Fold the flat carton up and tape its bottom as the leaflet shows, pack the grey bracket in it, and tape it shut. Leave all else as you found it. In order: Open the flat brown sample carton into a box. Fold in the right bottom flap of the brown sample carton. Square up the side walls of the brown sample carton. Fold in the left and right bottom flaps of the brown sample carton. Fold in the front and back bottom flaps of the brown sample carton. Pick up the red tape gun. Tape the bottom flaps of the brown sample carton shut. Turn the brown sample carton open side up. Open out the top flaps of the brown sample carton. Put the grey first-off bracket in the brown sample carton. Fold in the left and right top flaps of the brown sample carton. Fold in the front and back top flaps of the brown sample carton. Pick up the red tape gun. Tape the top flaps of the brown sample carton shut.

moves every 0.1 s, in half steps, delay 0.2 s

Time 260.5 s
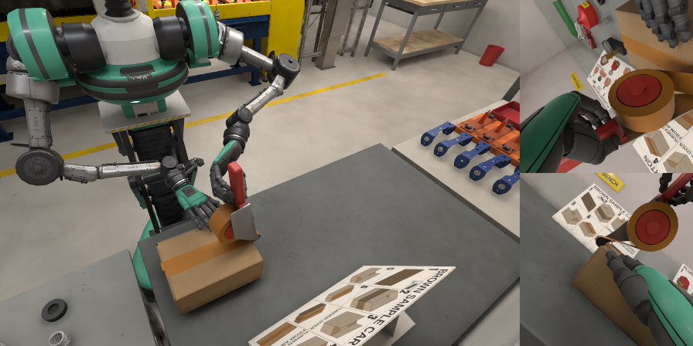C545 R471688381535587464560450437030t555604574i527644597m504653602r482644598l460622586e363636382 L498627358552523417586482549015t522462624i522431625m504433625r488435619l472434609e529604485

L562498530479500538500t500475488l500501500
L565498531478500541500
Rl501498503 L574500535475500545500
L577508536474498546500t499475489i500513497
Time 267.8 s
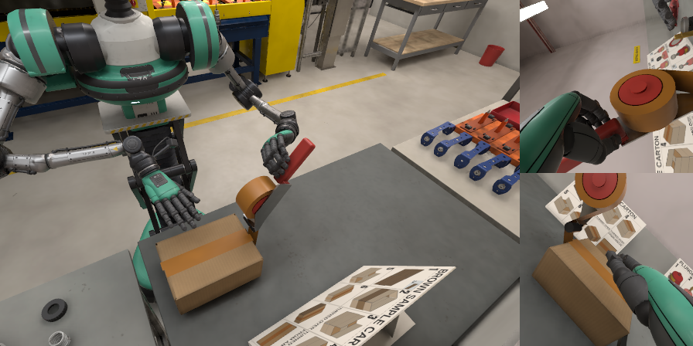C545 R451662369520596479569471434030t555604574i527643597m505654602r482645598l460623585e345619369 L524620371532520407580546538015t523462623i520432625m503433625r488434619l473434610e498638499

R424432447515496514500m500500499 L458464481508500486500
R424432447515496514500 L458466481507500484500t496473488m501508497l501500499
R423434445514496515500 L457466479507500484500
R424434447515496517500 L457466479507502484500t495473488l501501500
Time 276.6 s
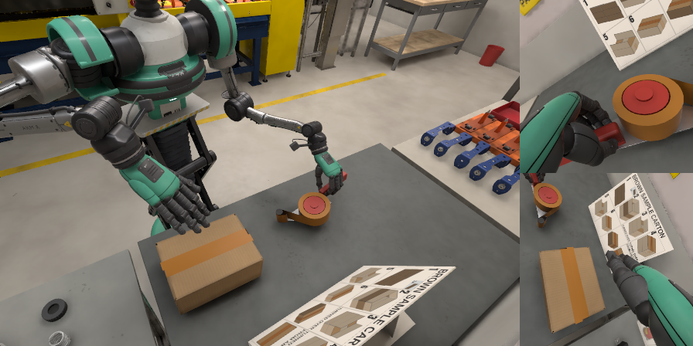C545 R457619342481598506593520470030t555604574i527643597m505653602r482645597l460623585e360581351 L571681412501598482437514576016t515465624i520434624m504433624r488433620l472431609e490648492

L503532501501496525500e524490490
L501518502499498514500e511494491
L500506500e502498496
hold
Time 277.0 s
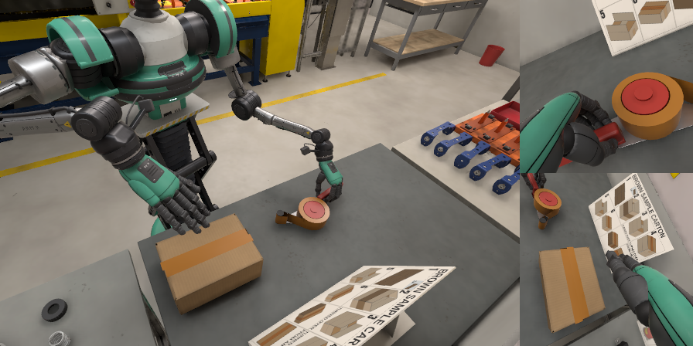C545 R457619342481598506593520470030t555604574i527643597m505653602r482645597l460623585e360581351 L571689412481597483433500574016t515465624i520434624m504433624r488433620l472432609e497645490

Lt499471487i500515495l501502500
Lt499478491i500512497m500506498r500503499
Lt499492498i500504499m500502500r500501500l500501500
L500500500t500501500i500499500m500499500r500499500l500499500
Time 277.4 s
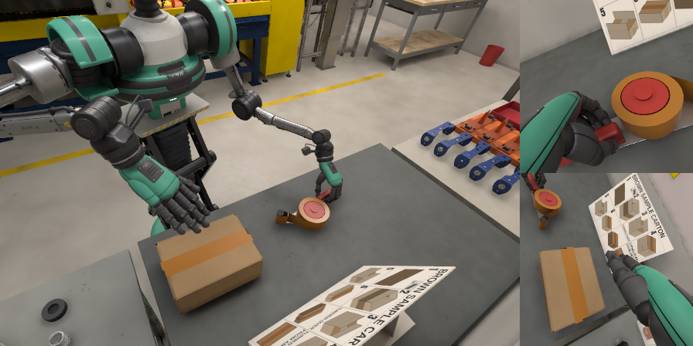C545 R457619342481598506593520470030t555604574i527643597m505653602r482645597l460623585e360581351 L571689412481597483433500574016t515465624i520434624m504434624r488433620l472432609e498644490

Lt500501500r500498500l500498500
Lt500501499i500498500m500498500r500498500l500497500
Lt500501499i500497500m500497500r500497500l500497500
Lt500506499i500494500m500494500r500494501l500494500
Lt500513500i500491501m500493500r500492501l500494500
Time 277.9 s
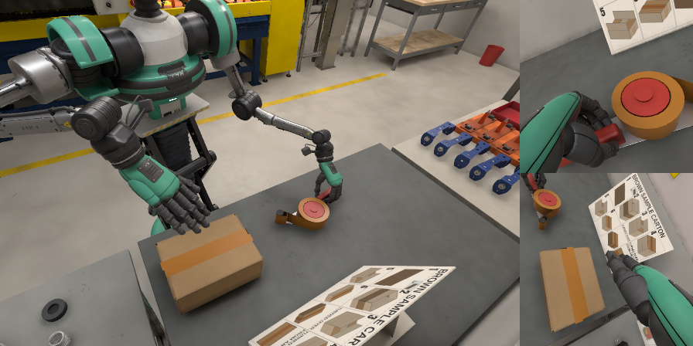C545 R457619342481598506593520470030t555604574i527643597m505653602r482645597l460623585e360581351 L571689412481597483433500574021t515469625i520433624m504432624r488431620l472430609e498644490

Lt500511500m500496500r500495501
Lt500506500i501497501m500500501r500499501l501498500
Li501501501m500501501r500502501
Li500503500
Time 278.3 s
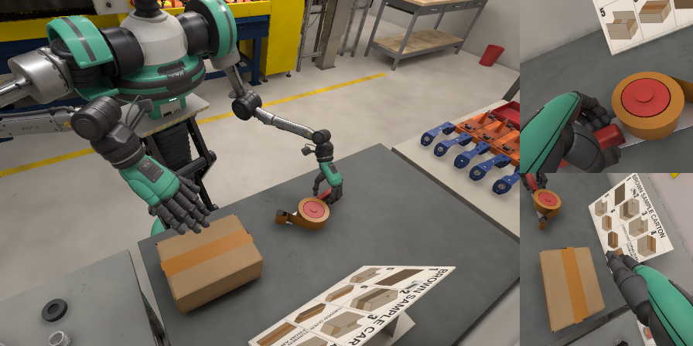C545 R457619342481598506593520470030t555604574i527643597m505653602r482645597l460623585e360581351 L571689412481597483433500574040t515480624i520424625m504425625r488423621l472424609e498644490

Li500502500
hold
hold
hold
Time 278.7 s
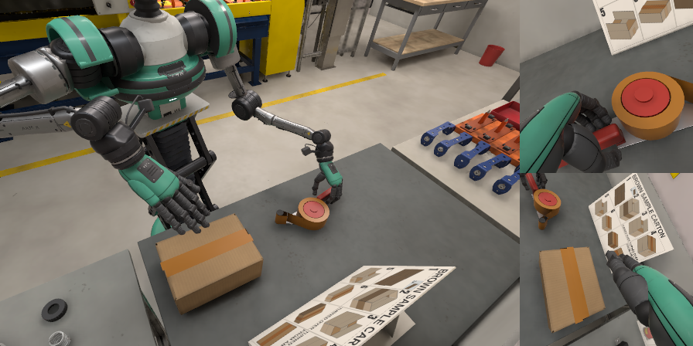C545 R457619342481598506593520470030t555604574i527643597m505653602r482645597l460623585e360581351 L571689412481597483433500574039t515481624i521426625m504426626r488425622l473423609e498644490

hold
hold
L501500502
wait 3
L506458506
L511416510
L510390508
